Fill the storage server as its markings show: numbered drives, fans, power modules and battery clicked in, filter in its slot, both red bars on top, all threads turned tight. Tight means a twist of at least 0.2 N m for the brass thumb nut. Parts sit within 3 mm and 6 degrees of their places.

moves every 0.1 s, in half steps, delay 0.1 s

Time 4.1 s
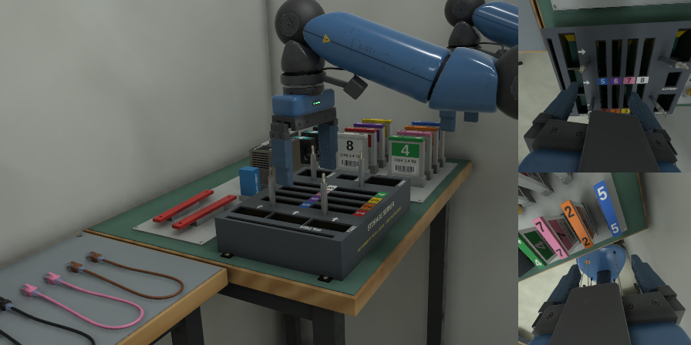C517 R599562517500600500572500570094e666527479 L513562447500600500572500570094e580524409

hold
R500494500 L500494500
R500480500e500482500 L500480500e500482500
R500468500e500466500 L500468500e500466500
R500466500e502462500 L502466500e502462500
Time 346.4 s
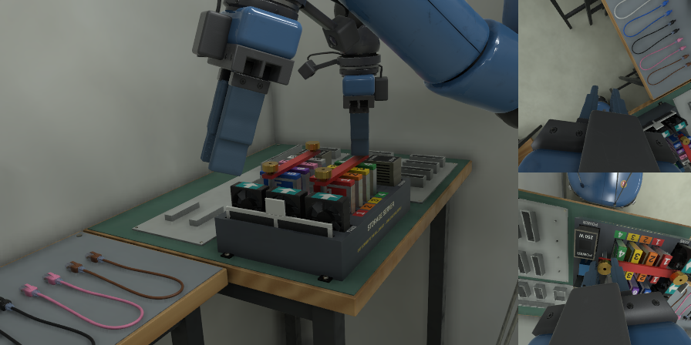C517 R538558465500600500466500406025e614519476 L488531361468594490471500596025e570522386

R502500498500604500500
R500500498500608500500
R500500498500610500500
R500500498500610500500
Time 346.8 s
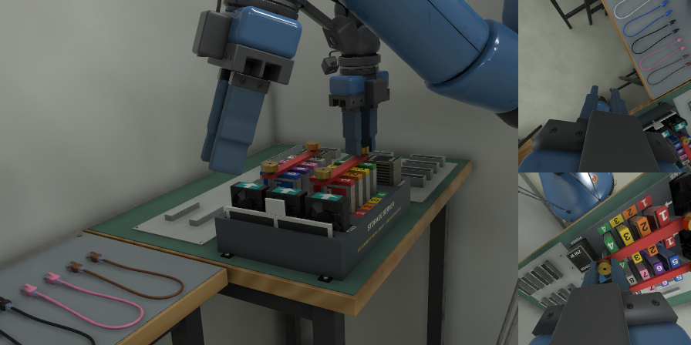C517 R538558465500600500409500458025e614519476 L488531361467594489471501596025e570522386

R500500498500610500500
R500500498500610500500
R498500498500610500500
R498500498500610500500
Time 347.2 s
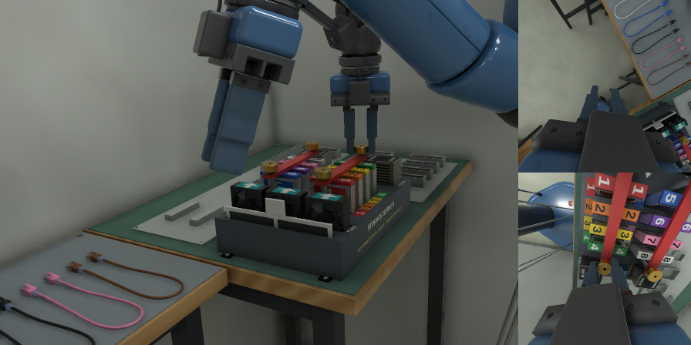C517 R538558465500600500408500540025e615519476 L488531361467594490471500596025e570522386

R498500498500610500500
R496500498500610500500
R496500498500610500500
R496500498500610500500
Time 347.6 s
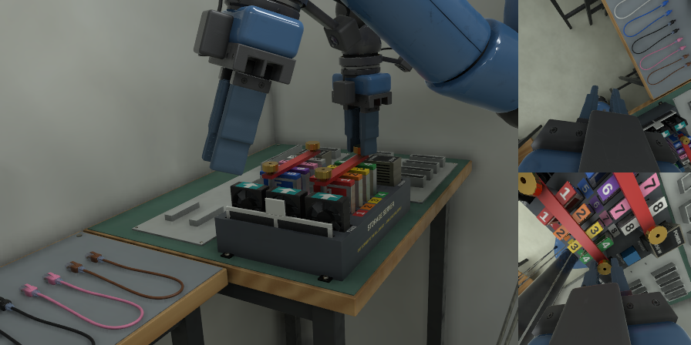C517 R538558465501600500468500595025e614519476 L488531361467594490471500596025e570522386

R496500500500610502500
R496500500502610502500
R496502500502610500500
R496502500500610500500
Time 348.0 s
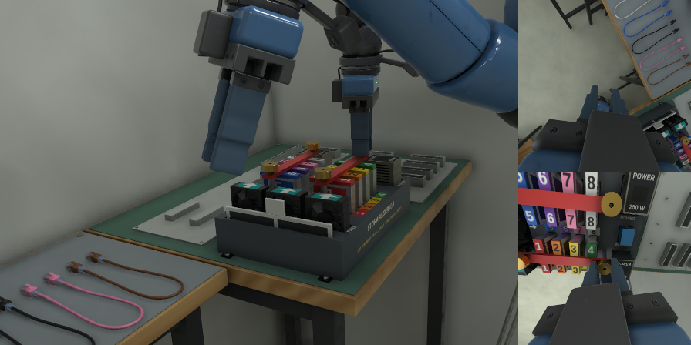C517 R538559464500600500549500587025e615519476 L488531360467594490471500596025e570522386

R496502502500610500500
R496502502500610500500
R496502502500610500500
R498502502502610500500
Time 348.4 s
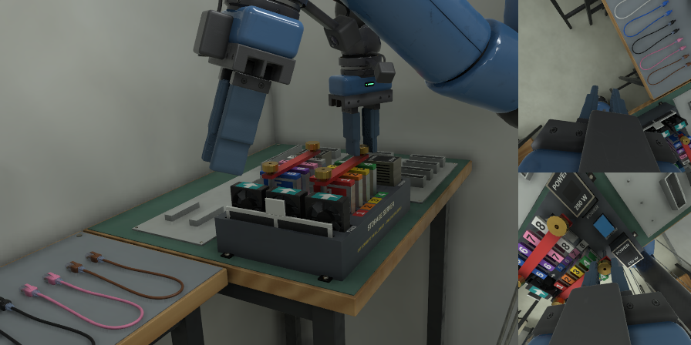C517 R538559464501600499598500522025e614519476 L488531360467594490471500596025e570522386

R498502502502610500500
R498502502500610500500
R500502502500610500510
R500502502502598500509
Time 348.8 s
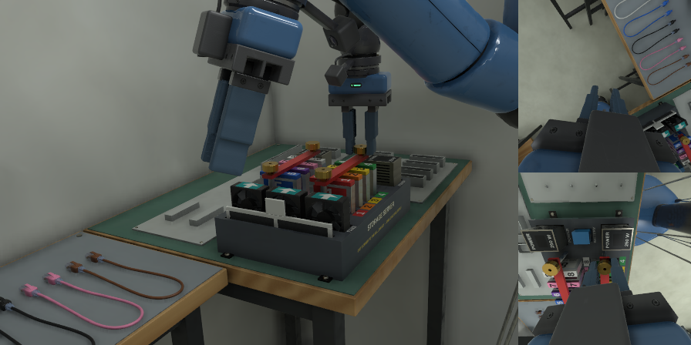C517 R538559464500600499582499443025e614519476 L488531361468594490471500596025e570522386

R500502502502578500500
R500502502500516500500
R500500502500454500500
R500498500500418500500
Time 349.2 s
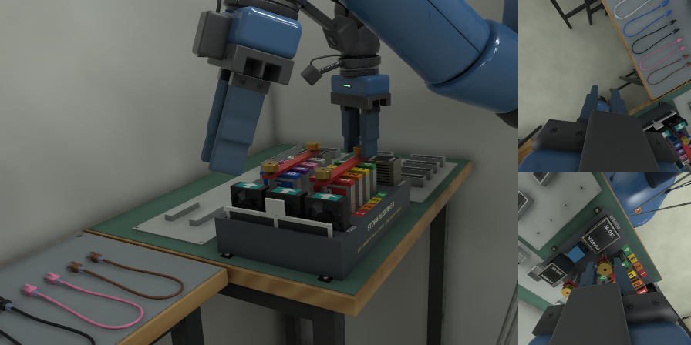C517 R538559465501600500559499420034e614519476 L488531361468594490471500596025e570522386

R500498498500402500500
R500498500500398500500
R500500500500398500500
R500500500498398500500
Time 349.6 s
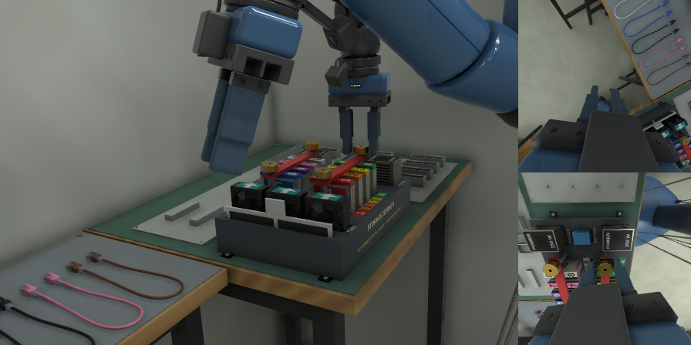C517 R538559465500600500598500480034e614519476 L488531361468594490471500596025e570522386

R500500500498398500500
R500500500500398500500
R500500500500398500500
R500498500500398500500
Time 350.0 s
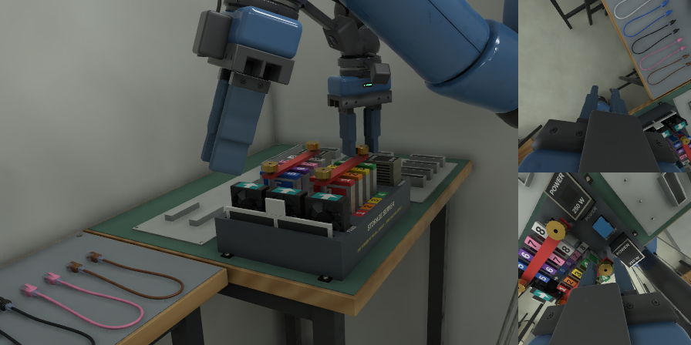C517 R538559464500600500584500554034e614519476 L488531361468594490471500596025e570522386

R500498500500398500500
R502500500500398500500
R502500500500398500500
R500500500500396500500
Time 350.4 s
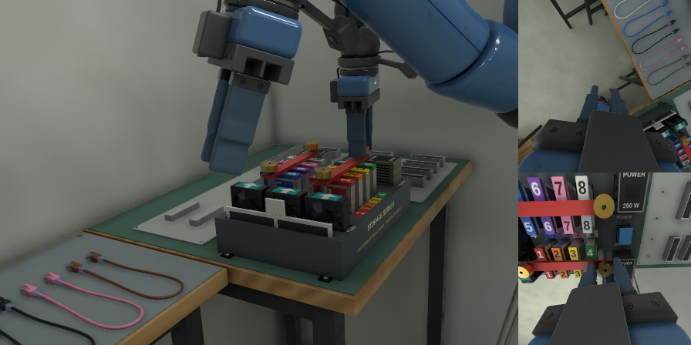C517 R538559464500600500522500598034e615519476 L488531361468594490471500596025e570522386

R500500500500396500500
R500500500500398500500
R500500500500398500500
R500500500500398500500
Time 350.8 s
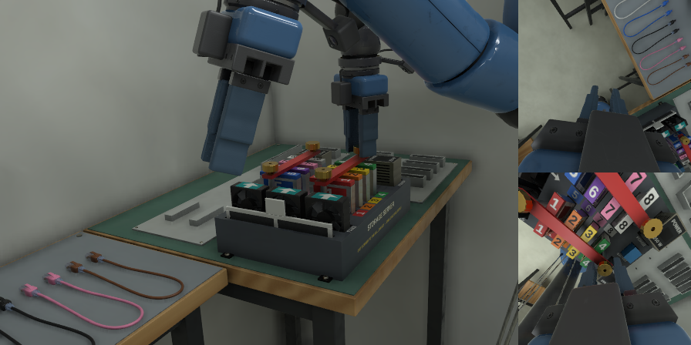C517 R538559464500600500446500584034e615519476 L488531361468594490471500596025e570522386

R500498500500398500500
R500498500500398500500
R500500500500398500500
R500500500500398500500
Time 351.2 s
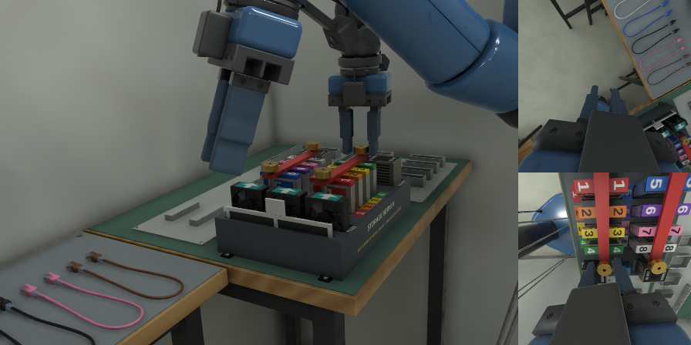C517 R538559464500600500403500522034e614519476 L488531361468594490471500596025e570522386

R500500500500398500500
R500500500500398500500
R500500500500398500500
R502498500500398500500
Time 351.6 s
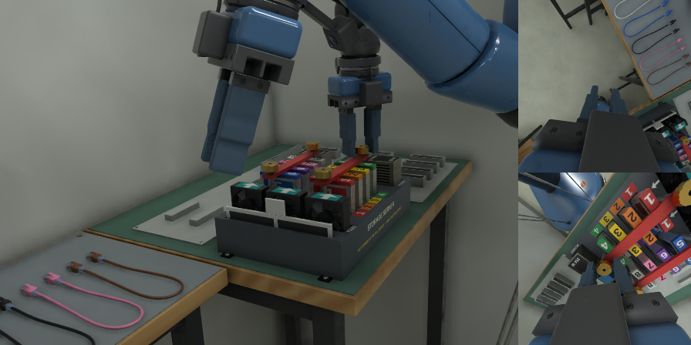C517 R538559464500600500415500448034e614519476 L488531361468594490471500596025e570522386

R502498500500400500482
R500500500500408500500
R500500500500422500500
R500500500500454500500
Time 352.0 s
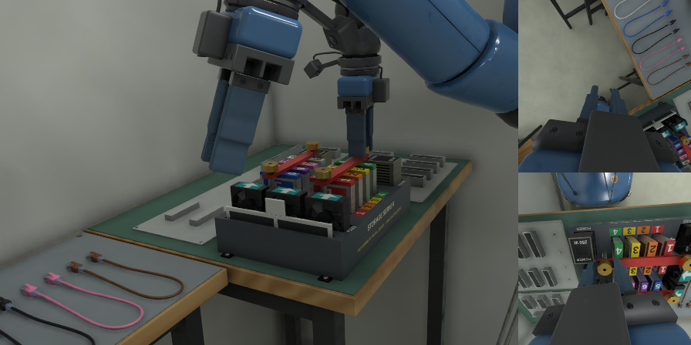C517 R538559464500600500471500404034e614519476 L488531361468594490471500596025e570522386

hold
hold
hold
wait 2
R500500500500534500500
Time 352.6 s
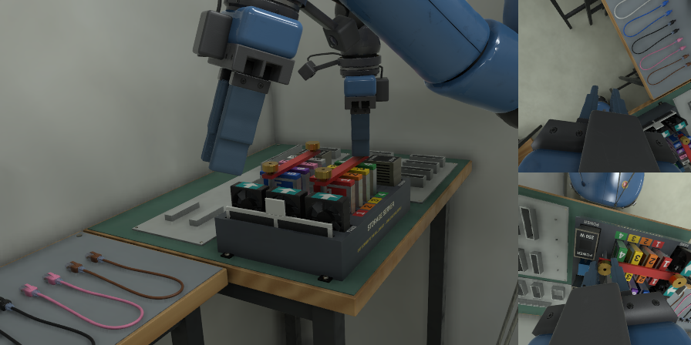C517 R538559465500600500483500401024e614519476 L488531361468594490471500596025e570522386

R500500500500568500500
R500500500500588500500
R500500500500598500500
R500500498500602500500
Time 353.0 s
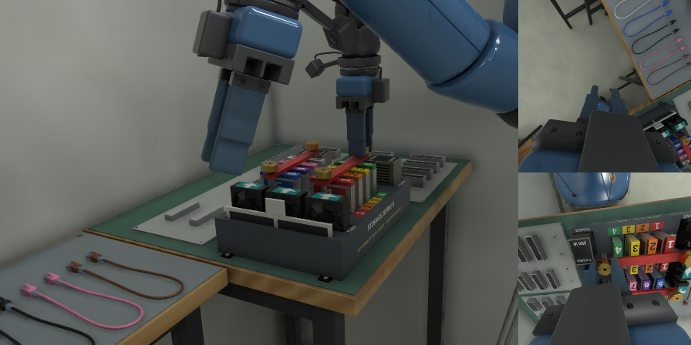C517 R538559465500600500436500423024e614519476 L488531361467594490471500596025e570522386

R500500498500604500500
R500500498500604500500
R500500498500604500500
R498500498500604500500
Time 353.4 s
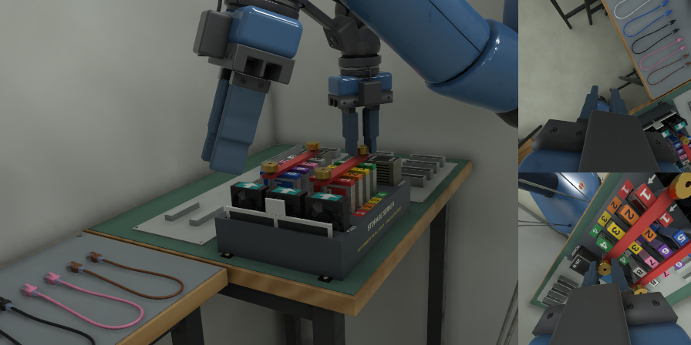C517 R538559465500600500400500491024e615519476 L488531361467594489471501596025e570522386

R498500498500604500500
R498500498500604500500
R498500498500604500500
R498500498500604500500
